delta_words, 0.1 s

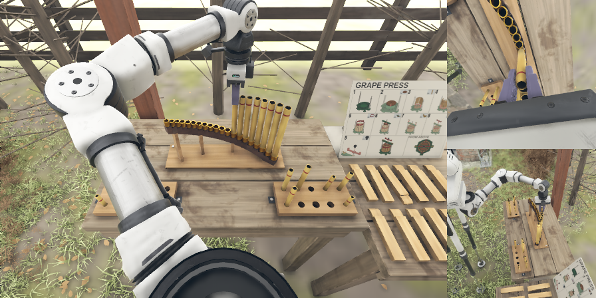R 37 377 536, 0 100 1, 10 -1 100, 16. Base. Head 0 49. Camera 631, 0 75 66, 100 0 0

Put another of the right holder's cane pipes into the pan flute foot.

R down 16 tipaway 0 close 16
